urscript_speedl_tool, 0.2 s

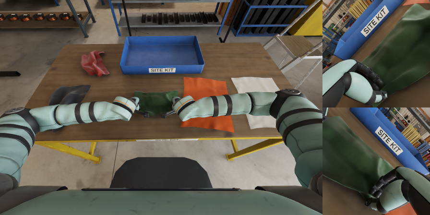R 64 544 317, -6 100 1, -2 -1 100, 9, tips 13 27 104, 18 48 106, 4 49 105. L -118 544 316, 3 100 1, 2 1 -100, 10, tips 13 -27 105, 17 -50 105, 3 -49 105. Base. Head 0 55. Camera 557, 0 86 52, 100 0 0

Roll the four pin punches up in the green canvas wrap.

speedl(in_tool([0.000, 0.000, 0.000, 0.00, 0.00, 0.00]), a=5) # right
rq_move(253) # right
set_thumb([-0.002, 0.010, 0.000]) # right
set_index([0.000, -0.017, -0.002]) # right
set_middle([0.000, -0.009, 0.000]) # right
speedl(in_tool([0.000, 0.000, 0.000, 0.00, 0.00, 0.00]), a=5) # left
rq_move(250) # left
set_thumb([0.000, -0.019, 0.001]) # left
set_index([0.000, 0.012, 0.000]) # left
set_middle([0.000, 0.014, 0.001]) # left
set_base([0.000, 0.000, 0.00])
set_head([0.00, 0.00])
